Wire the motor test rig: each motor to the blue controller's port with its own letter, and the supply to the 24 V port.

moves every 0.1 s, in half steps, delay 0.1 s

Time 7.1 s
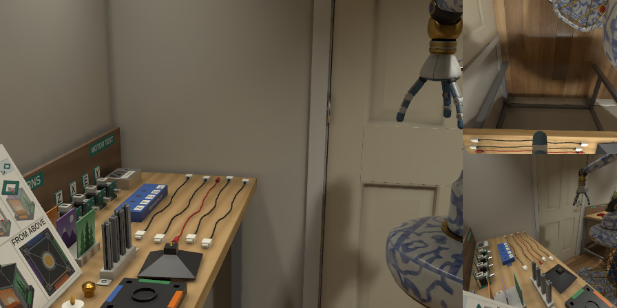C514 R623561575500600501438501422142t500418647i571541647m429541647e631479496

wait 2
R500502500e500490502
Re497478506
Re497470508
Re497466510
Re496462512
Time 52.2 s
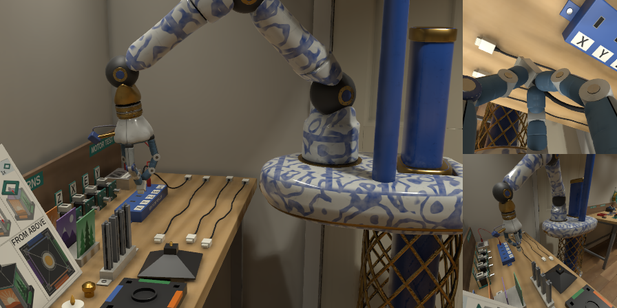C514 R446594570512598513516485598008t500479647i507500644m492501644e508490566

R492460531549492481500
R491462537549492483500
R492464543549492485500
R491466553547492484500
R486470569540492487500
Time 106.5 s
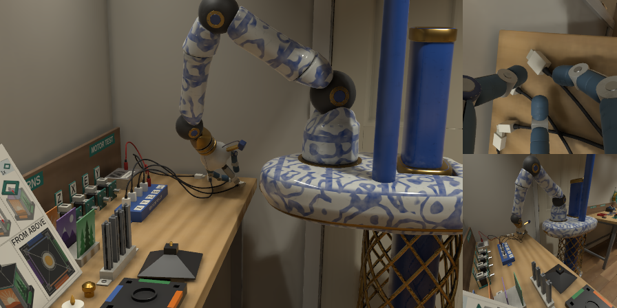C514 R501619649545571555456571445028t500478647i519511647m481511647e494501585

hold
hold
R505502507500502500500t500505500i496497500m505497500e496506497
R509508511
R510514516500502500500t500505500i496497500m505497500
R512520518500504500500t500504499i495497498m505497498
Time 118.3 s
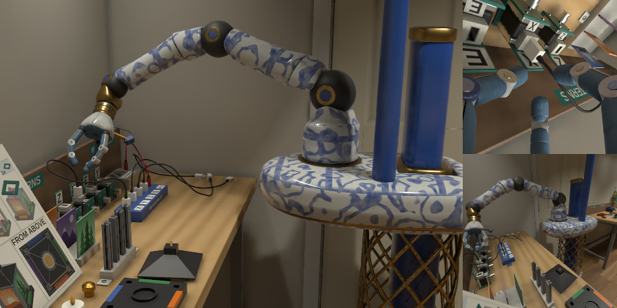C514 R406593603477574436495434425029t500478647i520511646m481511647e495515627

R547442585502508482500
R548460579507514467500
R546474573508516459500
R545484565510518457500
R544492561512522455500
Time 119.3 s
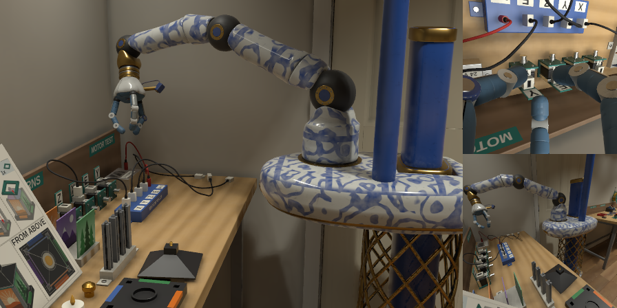C514 R431580638508588453439467427028t500478647i519511646m481511647e497515630

R545518543526526461500
R545518543528526461500
R543522542529526464500
R543524542531526466500
R540526544533526468500
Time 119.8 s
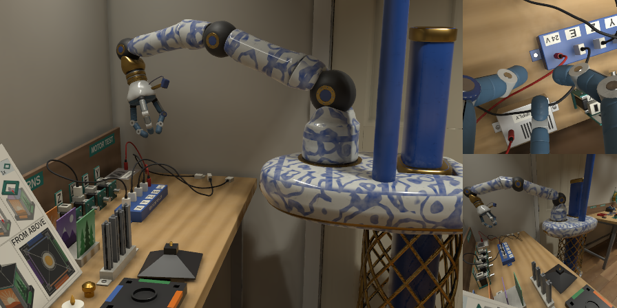C514 R445586652531590471417512446028t500478647i519511646m481511647e494520628

R538530544532524470500
R538536546534524470500
R538538546536524473500
R538544546538524475500
R538552546538522477500
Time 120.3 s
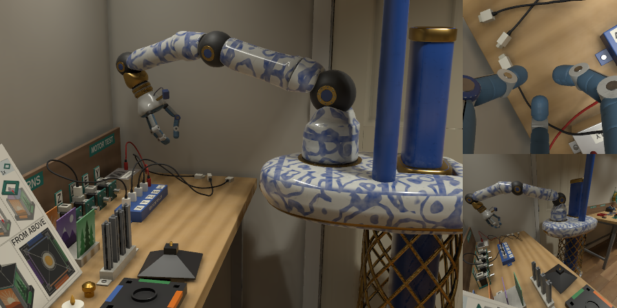C514 R454594664549586487415544472028t500478647i519511646m481511647e491526628

R538564544537520479500
R537574541533516482500e489548490
R532574535519508491500
R524570528
R515552520502500500500
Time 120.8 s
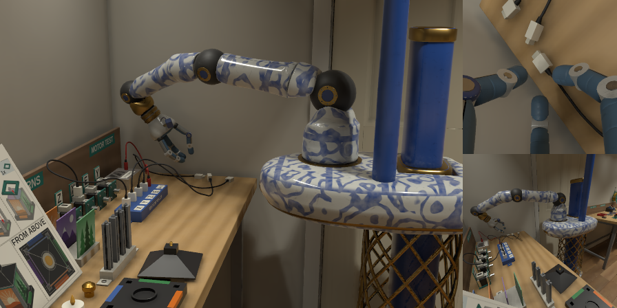C514 R465613676562579502421562502028t500478647i519511646m481511647e488540628

R506534515
R501516508
hold
R500500500
hold
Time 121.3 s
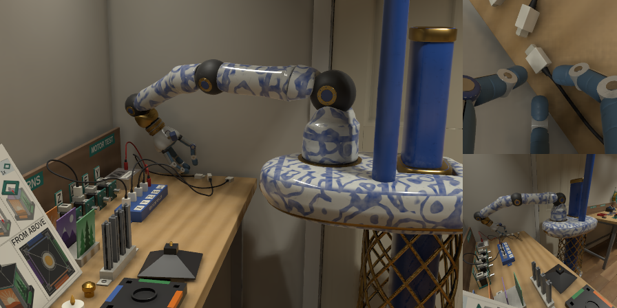C514 R467619679562579503421562502028t500478647i519511646m481511647e489544630

R500500500
R506502501
R512506500500502502500
R518510500
R518514500500502500500
R512516502
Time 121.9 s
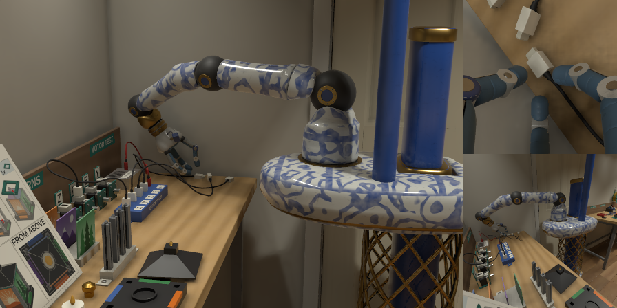C514 R469621679561579502421561503028t500478647i519511646m481511647e489541629

R506516503
R504512501
R504512501
R502512500
R500514500
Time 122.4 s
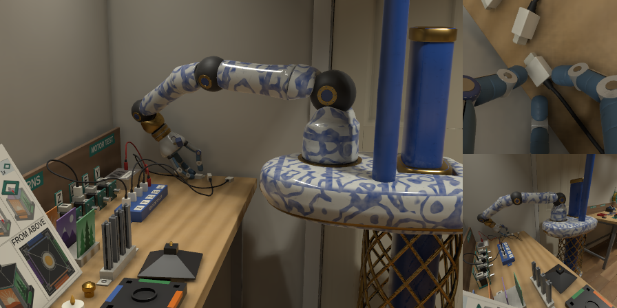C514 R471624679561579502421561503026t500478647i519509645m481509646e489542630

Ri501503502
Ri501505502m499505501
Ri502507503m499506502
Rm499507502
R504510501i502509503
Rm499508502
R504512501i503510504m499509503
Ri503511504m499510503
Ri503512504
Ri504513504m499511503
R504514501i504514504m499512503
Rt500497500i491499502m510497501
Ri482493494m518493494
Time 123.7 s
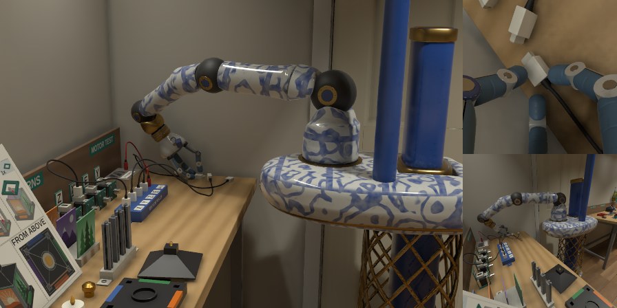C514 R471625679561579502421561504025t500478646i518507645m481508646e489543630

hold
Ri492498497m508498497
Ri497502500m504501500
Ri496501500m505500500
Ri496500500
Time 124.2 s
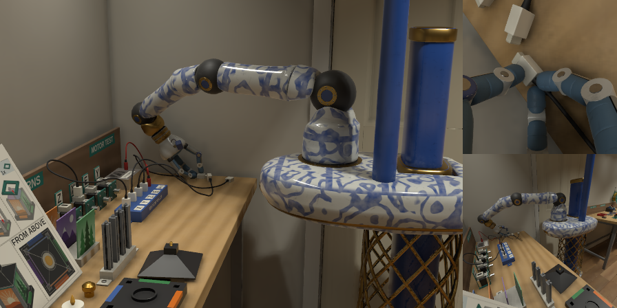C514 R471626679561579502421561503012t500475646i508501644m491501644e489543630

Ri496500500m504499500
Ri497500500m503499500
Ri497500500m502499500
Ri498500501m501500501
Ri500500501m500500501
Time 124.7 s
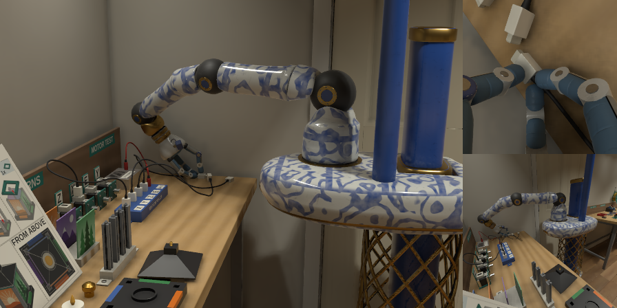C514 R471626679561579502421561503012t500475646i508499645m491499645e489543630

Ri501500502m499500502
Ri503500502m497500502
Ri505501503m495500503
Ri507501504m493501504
Ri509501504m491502504
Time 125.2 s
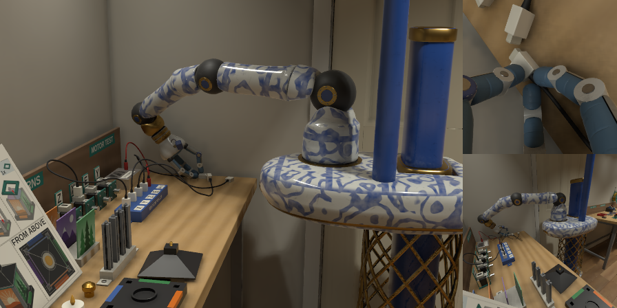C514 R471626679561579502421561503015t500475646i510496646m489496647e489543630

Ri487502494m513502494
Ri483508492m516509493
Ri484508493m515509494
Ri491506496m508508497
Ri492504497m507506498
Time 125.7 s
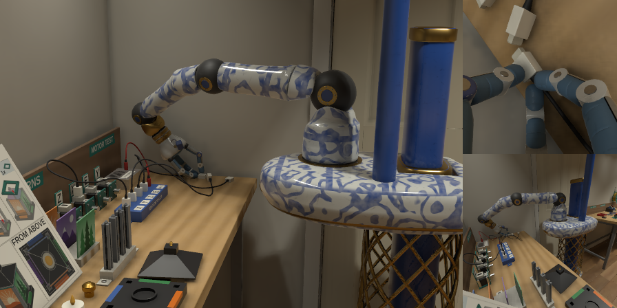C514 R471626679561579502421561503010t500475646i507499645m492499645e489543630

hold
Ri493503498m506505499
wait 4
R498498498
R497490495
R495474493
R493460491498500502500i493498496m508500497
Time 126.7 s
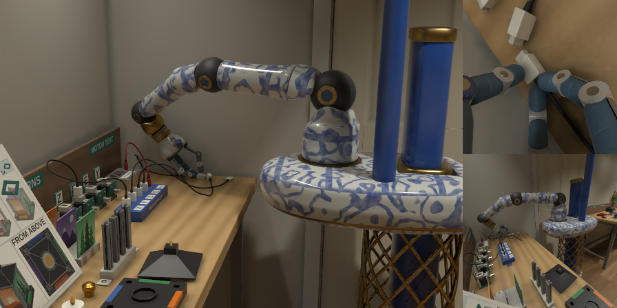C514 R470624678561579502421561503012t500475646i507504646m491504647e489541629

R488446486492496503500
R480436481483492508500
R475432474474488513500
R472434470465484517500
R470442470461482521500
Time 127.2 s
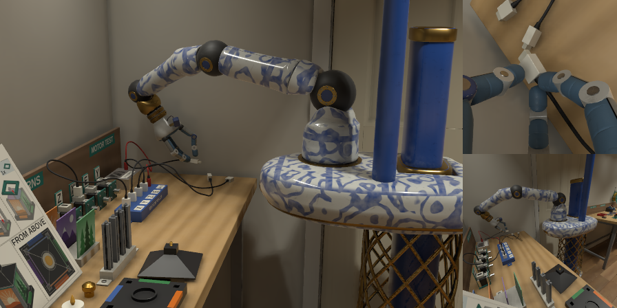C514 R466609673555583494417555489012t500475646i507503645m491503646e490531629

R468450467460480523500
R468456465460478525500
R468460465462478527500
R468464465464480529500
R467468463465480532500
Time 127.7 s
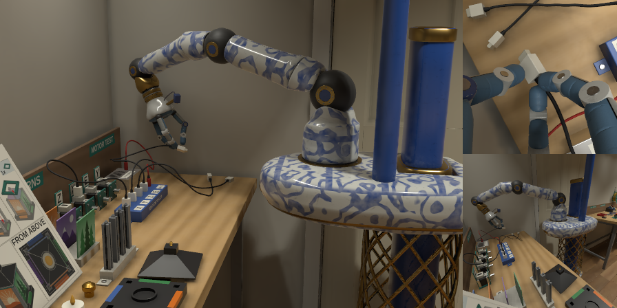C514 R456596662537588471414521454012t500475646i507503645m491503646e496522633

R467472463467478534500
R466476465469478536500
R468478465471480536500
R467480463472480539500
R467482461474480539500
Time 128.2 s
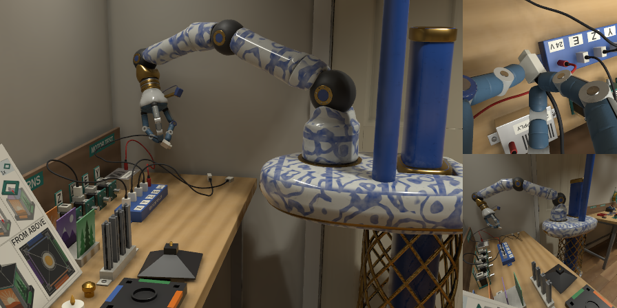C514 R447590653519587453424483438012t500475646i507503645m491503646e499518636

R465484461476480541500
R465486461478480543500
R465490461480480544500
R463492459482482544500e512488504
R460494456483484546500e511490506
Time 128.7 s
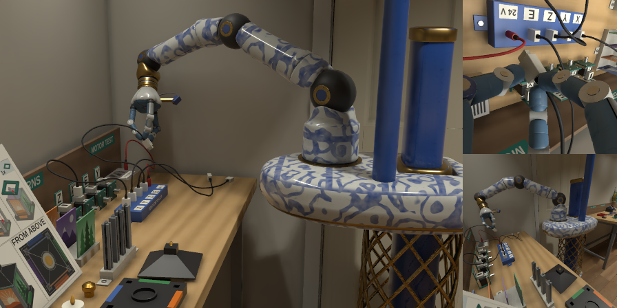C514 R436586640495577436455442433012t500475646i507503645m491503646e504513639

R460498454485486546500
R460500454487486547500
R456504452489488547500
R451510447491488547500
R449518444494490546500
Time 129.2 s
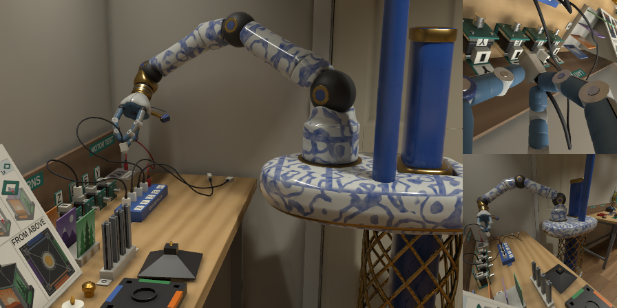C514 R425586628476564427490424436012t500475646i507503645m491503646e507513642

R446524440494492542500
R445534442496496526500
R451542449
R461540460
R473536474500502500500
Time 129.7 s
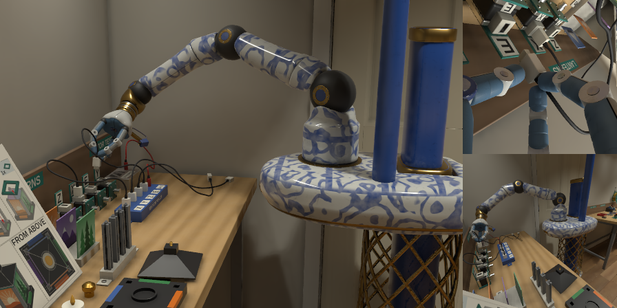C514 R410595613466555423512422439012t500475646i507503645m491503646e500523641

R486526486
R491520493
R496510497
hold
hold
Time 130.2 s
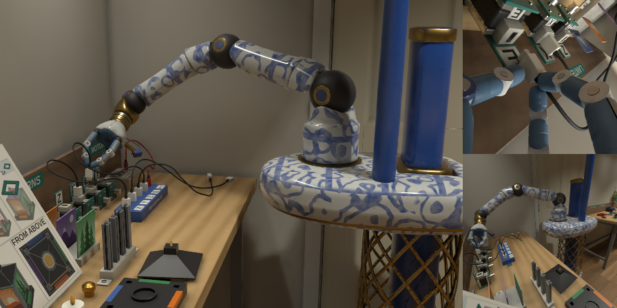C514 R407599611466555424512422439012t500475646i507503645m491503646e498527640

hold
hold
hold
hold
Ri489495491m512495491
Ri487495490m514495490
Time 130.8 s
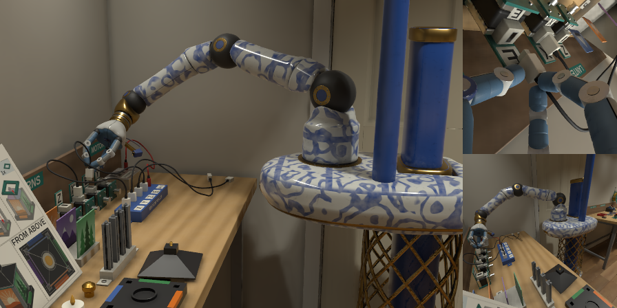C514 R407599611466555424512422439012t500475646i507503645m491503646e498527640

hold
Ri488499493m513500493
hold
hold
hold
hold
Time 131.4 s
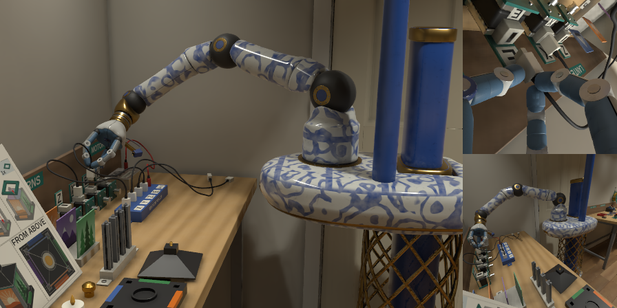C514 R408599611466555424512422439010t500475646i507500643m492500644e498527640

hold
R501506496502508502500
R501512494501518504500
R503512494503522505500
R503512494504520503500
hold
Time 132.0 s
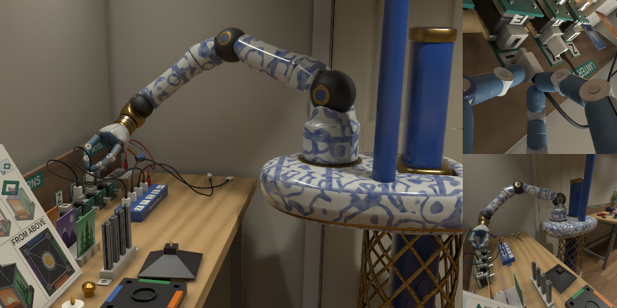C514 R407602610454555430505423436010t500475646i507500643m492500644e502522642

hold
hold
R500500500
R500502500
R498504500500498500500
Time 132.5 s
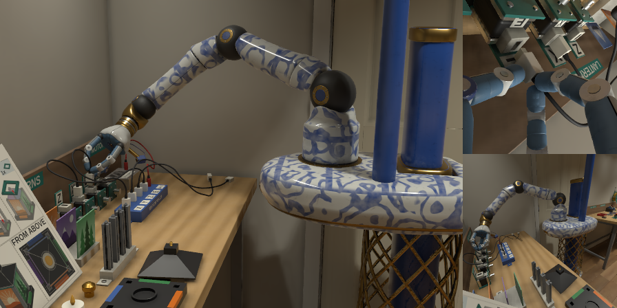C514 R407603609453555431505424436010t500475646i507500643m492500644e503522642

R498506500500496500500
R500506498
R500506500
R500504500
R500506500
